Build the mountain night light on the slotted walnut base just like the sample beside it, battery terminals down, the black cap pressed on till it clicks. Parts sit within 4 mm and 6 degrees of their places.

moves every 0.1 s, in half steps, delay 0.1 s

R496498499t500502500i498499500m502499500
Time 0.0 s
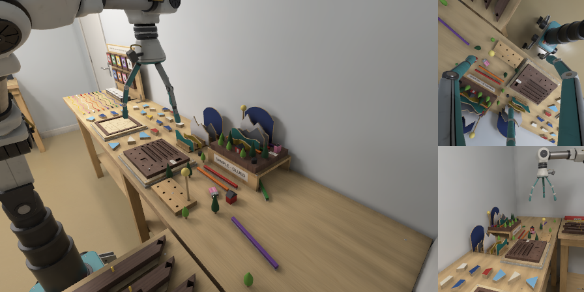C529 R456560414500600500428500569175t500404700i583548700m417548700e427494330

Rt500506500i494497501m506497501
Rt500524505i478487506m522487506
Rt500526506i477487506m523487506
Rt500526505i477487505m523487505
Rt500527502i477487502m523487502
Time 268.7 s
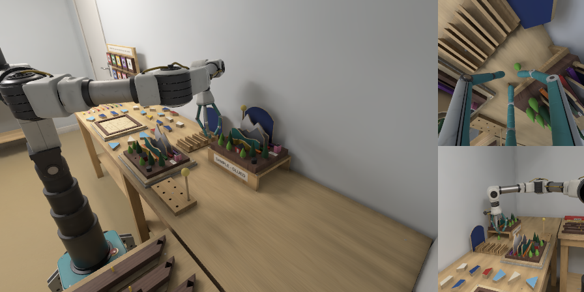C529 R492617488512598486579482442034t500477699i521512699m480512699e469540409

R524526503
R509512501
hold
hold
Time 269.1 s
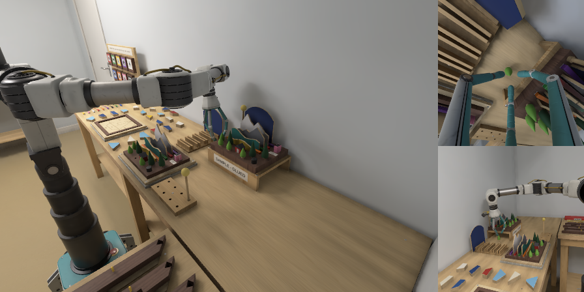C529 R498622488515598485571479432034t500477699i521512699m480512699e469542412

hold
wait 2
R499508498509500508500
R501522497515500514500
R503540495515500514500
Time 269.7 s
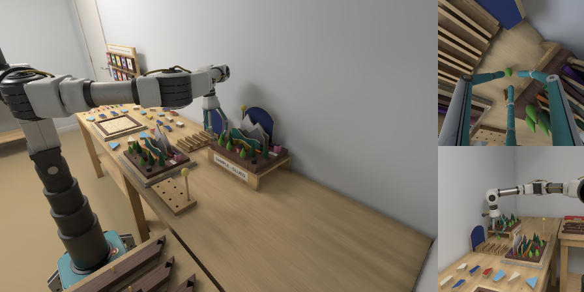C529 R498622489513598488571482432034t500477699i521512699m480512699e469542411

R499550498509500510500
R498548501
R494540502
R496524501
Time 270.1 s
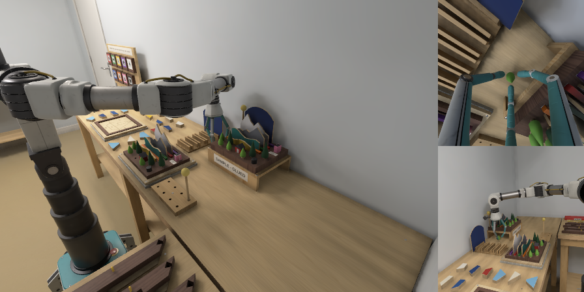C529 R498631488507600493572490431034t500477699i521512699m480512699e469547408

hold
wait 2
Rt500502500i498499500m502499500
Rt500505500i496497500m504498500
hold
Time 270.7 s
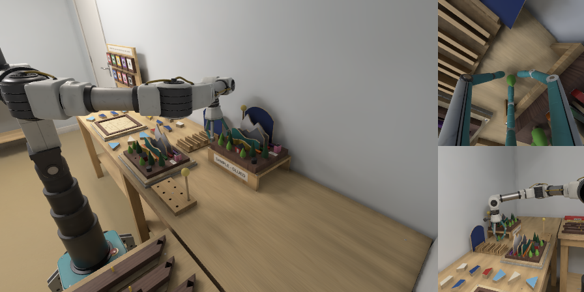C529 R498633488507600493572490431033t500477699i520512699m480511699e469549408

Rt500505500i496497500m504498500
Rt500505500i496498500m504498500
Ri496498500m504498500
Rt500505500i496498500m504498500
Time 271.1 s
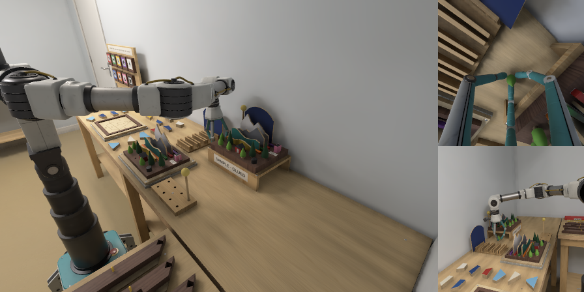C529 R498633488507600493572490431021t500484699i515508699m485509699e469549408

Rt500503499i495498499m504498499
Rt500509496i488493495m511493495
Rt500514494i480489491m519488491
R496494499t500515494i479488490m520488491
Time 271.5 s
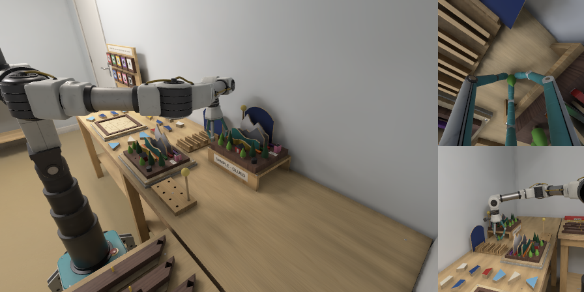C529 R498633488507600493572490431018t500486699i514508700m486508699e469549408

R494476500i480488491
R489452497
R470426493500498500500
R447408485500494500500
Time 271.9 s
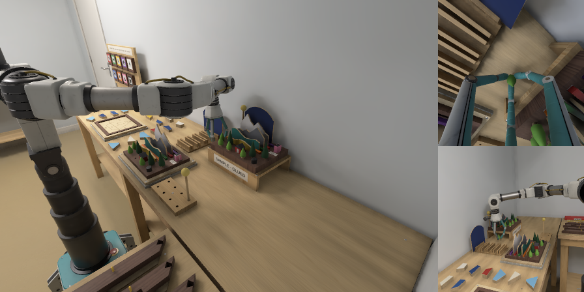C529 R498630488507599493572490431016t500487698i513507699m487508699e469547408

R424394478500490500500
R407386472500488500500
R396386470498486501500e498448461
R389390468498486501500
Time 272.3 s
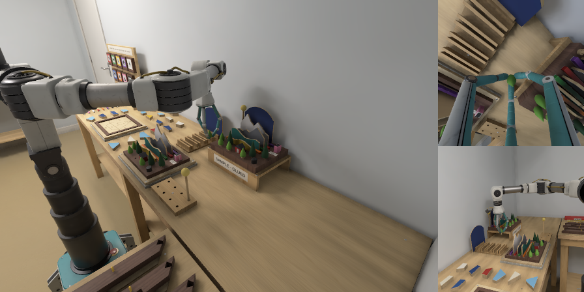C529 R487614485508600494575490435016t500487698i513507699m487508699e469541401

R377408463498484501500
R366426460499482503500
R358452456499482503500
R352472456499480503500
